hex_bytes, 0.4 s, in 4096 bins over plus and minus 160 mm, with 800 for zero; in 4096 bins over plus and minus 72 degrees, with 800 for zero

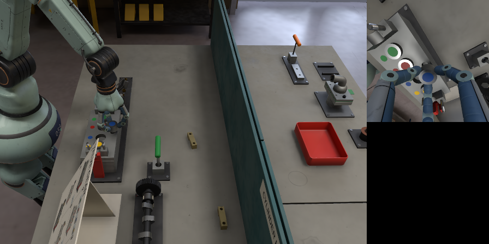R -221 842 890, 0 100 0, 50 0 -86, 29, tips 0 -23 146, 20 11 146, -19 11 146. Base. Camera 977, 2 68 73, 100 -3 0

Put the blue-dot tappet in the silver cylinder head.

6078038797FC7FE8BCE5E800800800800800800800800800800800800
